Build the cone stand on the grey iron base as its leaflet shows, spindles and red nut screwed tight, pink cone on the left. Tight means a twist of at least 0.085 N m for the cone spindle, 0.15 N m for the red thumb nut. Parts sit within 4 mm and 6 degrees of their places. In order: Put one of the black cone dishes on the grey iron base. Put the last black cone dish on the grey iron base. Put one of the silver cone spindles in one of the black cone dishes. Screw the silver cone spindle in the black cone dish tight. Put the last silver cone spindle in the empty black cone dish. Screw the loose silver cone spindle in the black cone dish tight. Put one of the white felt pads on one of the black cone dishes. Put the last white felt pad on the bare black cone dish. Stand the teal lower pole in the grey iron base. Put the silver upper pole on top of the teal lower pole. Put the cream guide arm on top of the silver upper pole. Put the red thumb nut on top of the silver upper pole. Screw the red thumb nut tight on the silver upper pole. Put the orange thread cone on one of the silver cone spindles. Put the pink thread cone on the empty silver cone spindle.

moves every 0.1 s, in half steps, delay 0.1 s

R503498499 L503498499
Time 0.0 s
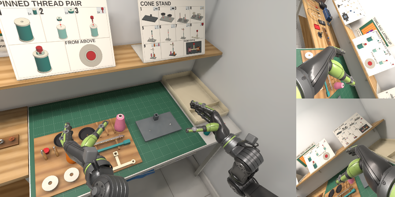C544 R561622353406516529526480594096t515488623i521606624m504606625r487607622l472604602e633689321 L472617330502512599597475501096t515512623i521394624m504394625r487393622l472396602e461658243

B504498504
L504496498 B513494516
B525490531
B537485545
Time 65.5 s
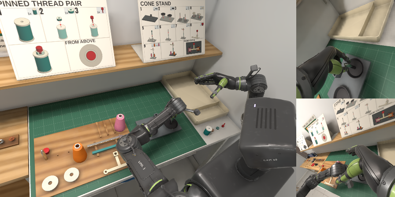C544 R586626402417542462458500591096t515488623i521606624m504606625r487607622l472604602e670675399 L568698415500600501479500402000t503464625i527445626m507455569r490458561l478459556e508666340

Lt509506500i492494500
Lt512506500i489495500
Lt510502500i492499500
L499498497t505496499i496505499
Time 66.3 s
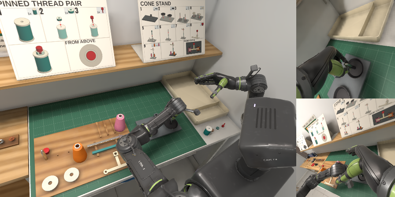C544 R586626402417542462458500591096t515488623i521606624m504606625r487607622l472604602e670675399 L568698415500600501479501402002t516467624i516443626m507455569r490458561l478459556e508666340

Lt498488497i503513496
Lt498487497
Lt498486497i504513496
hold
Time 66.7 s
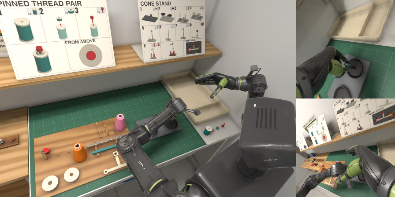C544 R587626402417542462458500591096t515488623i521606624m504606625r487607622l472604602e670675399 L568697415500600501479501402002t513466625i518443626m507455569r490458561l478459556e508666340

Lt500486497i502513496
Lt501486497i500513495
Lt502486497
Lt496498500i503501500
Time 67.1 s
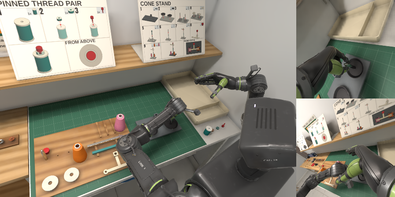C544 R587626402417542462458500591096t515488623i521606624m504606625r487607622l472604602e670675399 L568697415500600501479501402000t508464625i523446626m507455569r490458561l478459556e508666340

Lt494500500i505499500
Lt495501500i504498500
Lt500504499i500495499
Lt506506499i494493500
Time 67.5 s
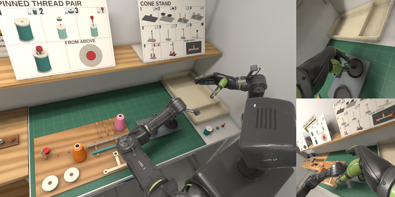C544 R586626402417542462458500591096t515488623i521606624m504606625r487607622l472604602e670675399 L568698415500600501479500402000t502465625i527445626m507455569r490458561l478459556e508666340

Lt511507499i490494500
Lt511505500i490496500
Lt507498500i494502500
Lt504491498i499509498
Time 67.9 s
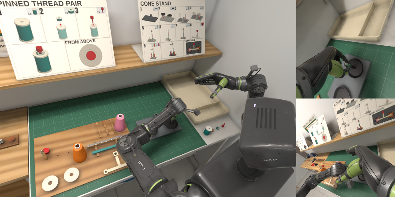C544 R586626402417542462458500591096t515488623i521606624m504606625r487607622l472604602e670675399 L568698415500600501479500402009t514471624i517438626m507455569r490458561l478459556e508666340

Lt502486497i502514497
Lt498488497i502514496
hold
Lt498488497i502512496
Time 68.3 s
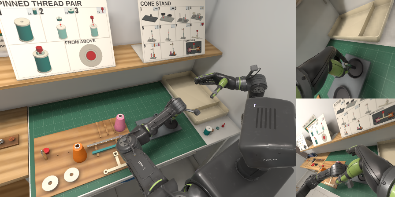C544 R586626402417542462458500591096t515488623i521606624m504606625r487607622l472604602e670675399 L568698415500600501479501402002t515467624i516443626m507455569r490458561l478459556e508666340

Li503513496
Lt498487497i504513496
Lt498486497
Li503514496
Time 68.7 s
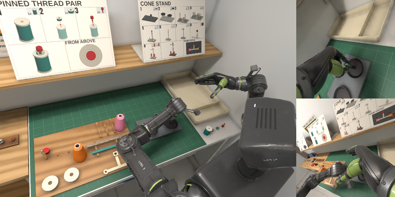C544 R586626402417542462458500591096t515488623i521606624m504606625r487607622l472604602e670675399 L568698415500600501479501402002t512466625i519443626m507455569r490458561l478459556e508666340

Lt500485497
hold
Lt497498500i502501500
Lt496500500i504499500
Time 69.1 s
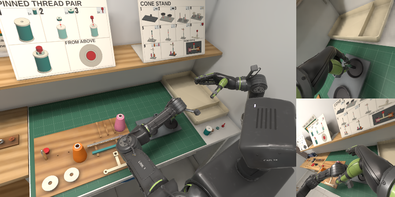C544 R587626402417542462458500591096t515488623i521606624m504606625r487607622l472604602e670675399 L568697415500600501479501402000t507464625i524447626m507455569r490458561l478459556e508666340

Lt495501500i505498500
Lt498503499i502497499
Lt504505500i496494500
Lt510507500i491493500
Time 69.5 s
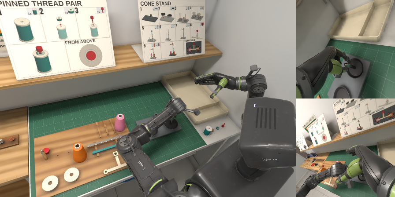C544 R586626402417542462458500591096t515488623i521606624m504606625r487607622l472604602e670675399 L568698415500600501479500402000t503465624i528444626m507455569r490458561l478459556e508666340

Lt512505500i489495500
Lt508501499i492500499
Lt504494499i497507499
Lt502488498i501512498
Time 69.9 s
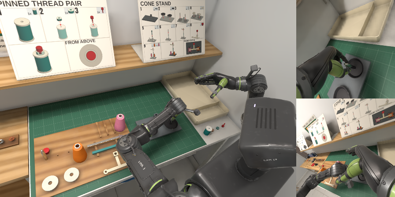C544 R586626402417542462458500591096t515488623i521606624m504606625r487607622l472604602e670675399 L568698415500600501479500402007t515470624i516439625m507455569r490458561l478459556e508666340

Lt501486497i502514497
Lt498488497
hold
Lt498488497i503513496
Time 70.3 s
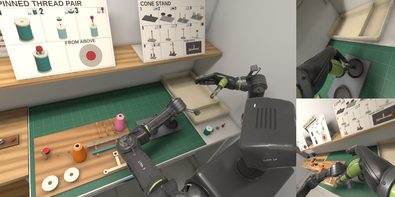C544 R587626402417542462458500591096t515488623i521606624m504606625r487607622l472604602e670675399 L568698415500600501479501402002t515466624i516443626m507455569r490458561l478459556e508666340

Lt498487497
Li504513495
Lt499486497i503513495
Lt500485497i502513496
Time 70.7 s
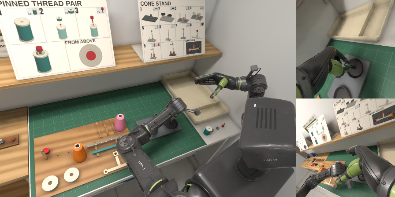C544 R587626402417542462458500591096t515488623i521606624m504606625r487607622l472604602e670675399 L568697415500600501479501402001t511466625i520444626m507455569r490458561l478459556e508666340

Li500513496
hold
Lt496499500i503500500
Lt495501500i505498500
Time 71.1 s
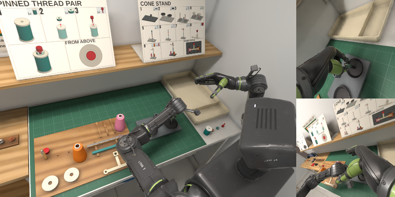C544 R587626401417542462458500591096t515488623i521606624m504606625r487607622l472604602e670675399 L568697415500600501479500402000t507463625i524447626m507455569r490458561l478459556e508666340

Lt497502500i504497500
Lt501505500i499495500
Lt508507500i493493500
Lt511506500i489494500
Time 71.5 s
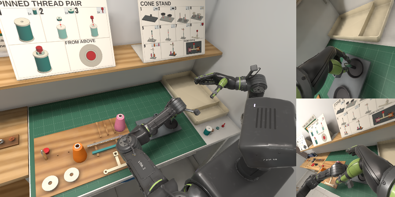C544 R586626402417542462458500591096t515488623i521606624m504606625r487607622l472604602e670675399 L568698415500600501479500402002t504467625i526443626m507455569r490458561l478459556e508666340

Lt510503499i490498499
Lt506497499i495504499
Lt503490498i500510498
Lt501486497i502514497
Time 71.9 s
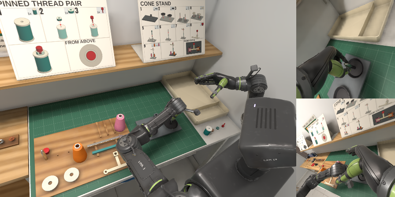C544 R586626402417542462458500591096t515488623i521606624m504606625r487607622l472604602e670675399 L568698415500600501479500402005t516469624i516441625m507455569r490458561l478459556e508666340

Lt498488497
Li502513496
Lt498488497
Lt498487497i503513496
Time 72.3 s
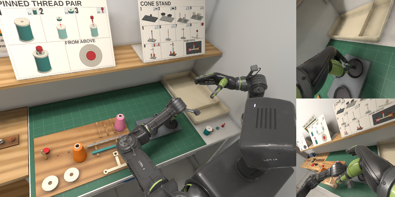C544 R587626402417542462458500591096t515488623i521606624m504606625r487607622l472604602e670675399 L568698415500600501479501402002t515467624i516443626m507455569r490458561l478459556e508666340

Li504513496
Lt499486497
Lt500486497i503513496
Lt501485497i501513496
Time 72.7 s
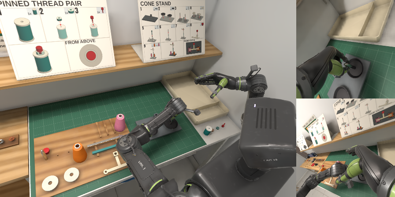C544 R586626402417542462458500591096t515488623i521606624m504606625r487607622l472604602e670675399 L568697415500600501479501402001t511466625i521444626m507455569r490458561l478459556e508666340

Li500513496
Lt496498500i502502500
Lt495500500i504499500
Lt495501499i504497499
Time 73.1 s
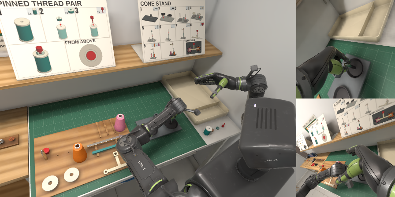C544 R587626402417542462458500591096t515488623i521606624m504606625r487607622l472604602e670675399 L568697415500600501479501402000t506464625i525447626m507455569r490458561l478459556e508666340

Lt499503499i501495499
Lt505506500i495493500
Lt510507500i490494500
Lt511505500i489496500
